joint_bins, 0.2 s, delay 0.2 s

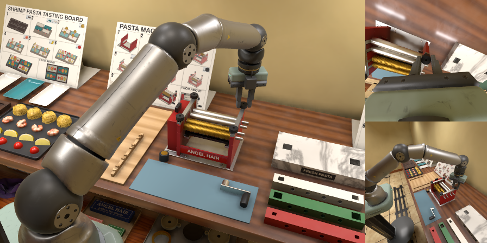R joints 21 54 2 56 -2 70 -46, 680 -230 162, 0 0 -100, 45 -89 0, 25. Torso joints 590. Base. Camera -286 -372 777, 76 28 -59, 35 -94 2

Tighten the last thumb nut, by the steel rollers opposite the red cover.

121 128 111 130 144 126 211 0 128 128 128 128
